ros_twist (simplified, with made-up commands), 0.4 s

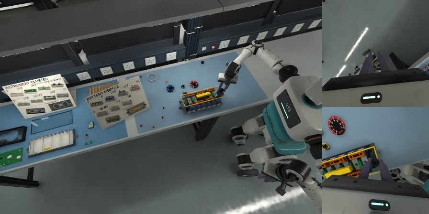R 363 -330 885, 0 -1 -100, -98 19 0, 31. L 333 341 1064, 0 0 -100, 88 -48 0, 22. Base. Camera 827 432 2004, 2 -48 -87, -100 2 -3

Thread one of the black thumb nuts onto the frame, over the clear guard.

right_twist: {linear: {x: 0.001, y: 0.000, z: 0.000}, angular: {x: 0.01, y: 0.00, z: -0.33}}
right_gripper: {position: 0.046}
left_twist: {linear: {x: 0.000, y: 0.000, z: 0.000}, angular: {x: 0.00, y: 0.00, z: 0.00}}
left_gripper: {position: 0.022}
cmd_vel: {linear: {x: 0.000, y: 0.000}, angular: {z: 0.000}}
